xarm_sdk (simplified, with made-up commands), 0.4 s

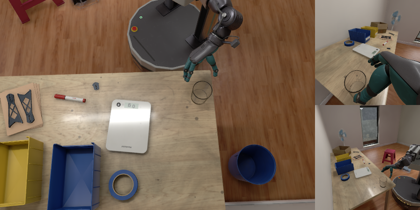R 332 570 139, 26 52 -81, 90 -44 0, 93, tips 15 -10 122, 21 103 119, 4 105 123, -13 105 119, -28 102 98. Camera 701 768 1003, -18 -23 -96, -79 61 0
arm.set_servo_cartesian([332.4, 570.4, 138.6, 179.8, -35.5, 64.2])
arm.set_gripper_position(850)
arm.move_thumb(14.9, -9.8, 122.0)
arm.move_index(21.3, 103.4, 119.0)
arm.move_middle(4.0, 105.1, 122.9)
arm.move_ring(-12.5, 105.4, 119.5)
arm.move_little(-28.3, 101.5, 98.4)

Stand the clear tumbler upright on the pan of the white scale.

arm.set_servo_cartesian([347.8, 602.1, 86.0, 180.6, -35.2, 63.8])
arm.move_thumb(14.8, -9.7, 122.0)
arm.move_index(21.3, 103.4, 119.1)
arm.move_ring(-12.6, 105.3, 119.5)
